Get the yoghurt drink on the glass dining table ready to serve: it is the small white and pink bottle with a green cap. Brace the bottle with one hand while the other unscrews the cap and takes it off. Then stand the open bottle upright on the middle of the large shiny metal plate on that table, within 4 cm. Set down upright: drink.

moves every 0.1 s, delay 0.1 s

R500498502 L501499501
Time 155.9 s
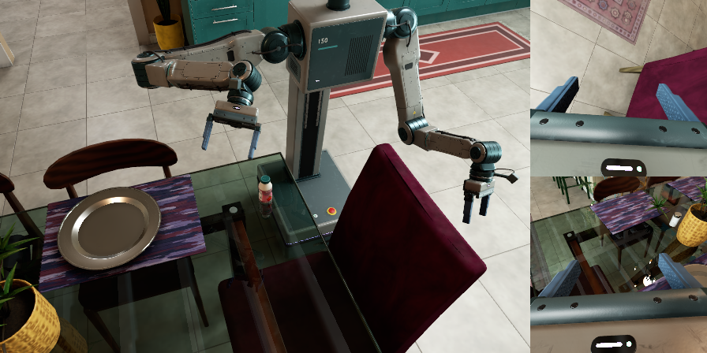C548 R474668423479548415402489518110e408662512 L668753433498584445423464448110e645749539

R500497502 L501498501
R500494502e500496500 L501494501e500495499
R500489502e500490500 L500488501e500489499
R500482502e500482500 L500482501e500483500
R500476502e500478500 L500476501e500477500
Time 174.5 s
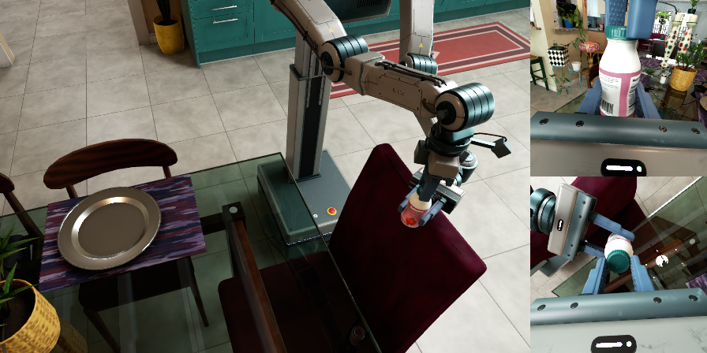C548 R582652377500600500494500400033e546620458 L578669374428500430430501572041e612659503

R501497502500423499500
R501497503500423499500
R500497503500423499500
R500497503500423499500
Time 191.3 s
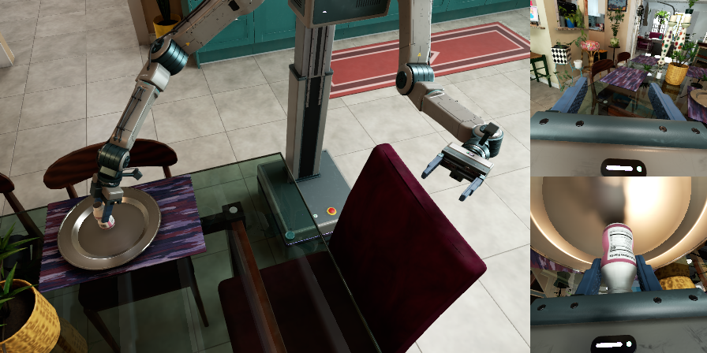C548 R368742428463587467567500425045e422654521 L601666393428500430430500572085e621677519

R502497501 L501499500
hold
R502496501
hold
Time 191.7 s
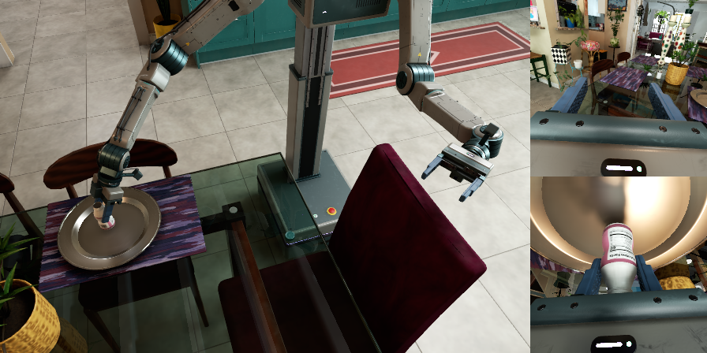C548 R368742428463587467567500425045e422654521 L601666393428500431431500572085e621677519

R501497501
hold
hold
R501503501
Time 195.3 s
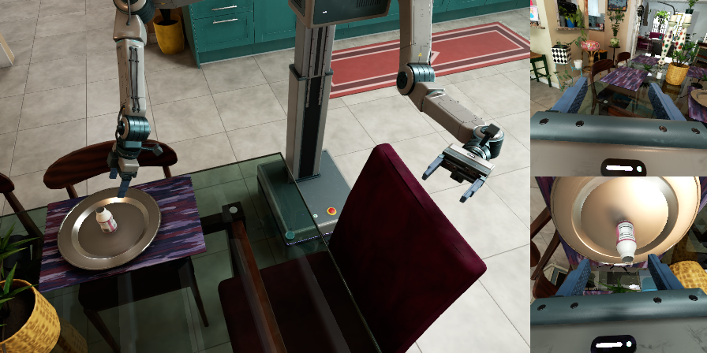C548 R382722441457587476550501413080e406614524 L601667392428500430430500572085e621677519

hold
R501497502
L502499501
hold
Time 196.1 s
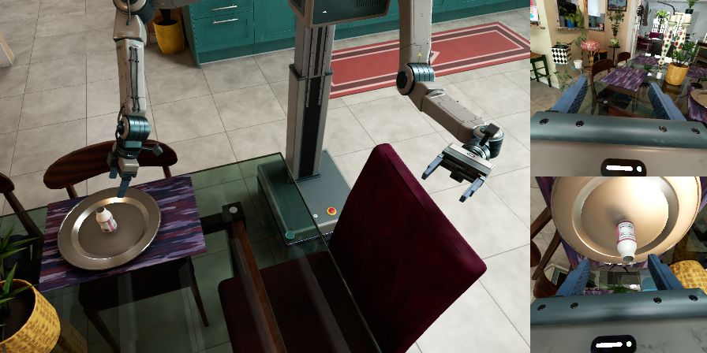C548 R382721441457587476549501413080e406614524 L601666393428500431431500572085e621677519

hold
hold
hold
hold
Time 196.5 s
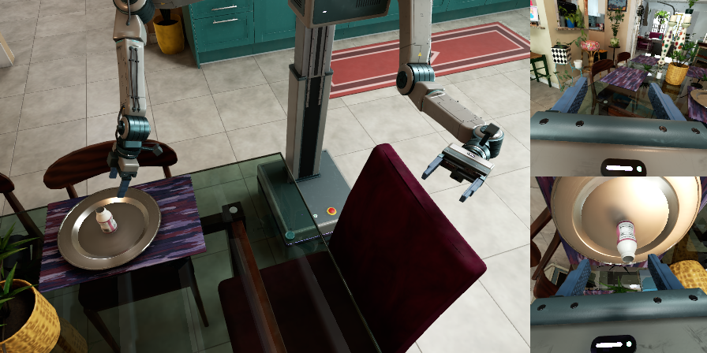C548 R382721441457587476549501413080e406614524 L601666393428500431431500572085e621677519

done
